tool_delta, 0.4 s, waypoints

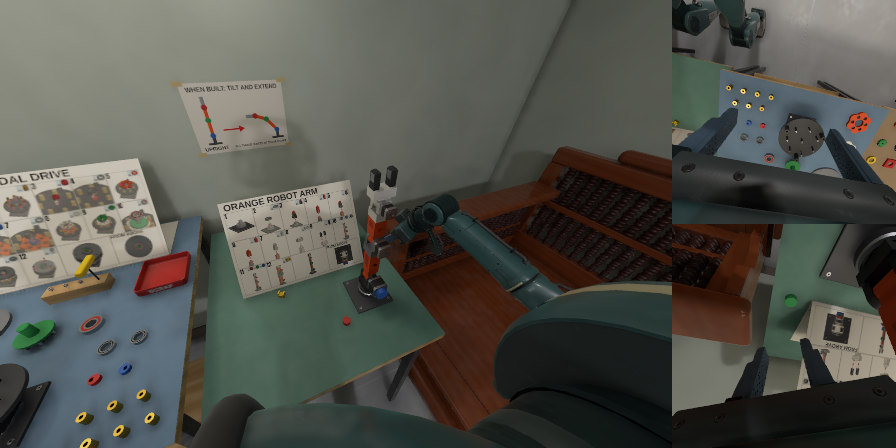R 180 459 534, -28 80 53, -69 21 -69, 40. L -456 242 -6, 0 100 0, -93 0 -37, 110. Base. Head -22 38. Camera 622, 0 62 79, 100 0 0

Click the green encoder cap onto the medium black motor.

R468491560501531552500 L500500501 B500500500 E500500
